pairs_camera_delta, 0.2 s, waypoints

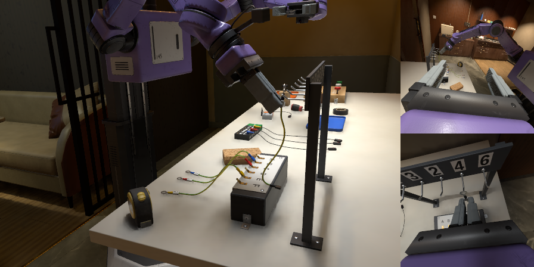R 136 -56 597, 63 78 -5, -41 28 -87, 9. L 293 -402 1054, -65 31 -69, -75 -18 63, 94. Camera 354, -4 -96 -29

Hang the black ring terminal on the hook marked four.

R: position x=+9 y=+8 z=-1 rotation rx=-0.4 ry=-0.3 rz=+0.0 grip=-9 | L: position x=+0 y=+0 z=+1 rotation rx=+0.0 ry=+0.0 rz=+0.0
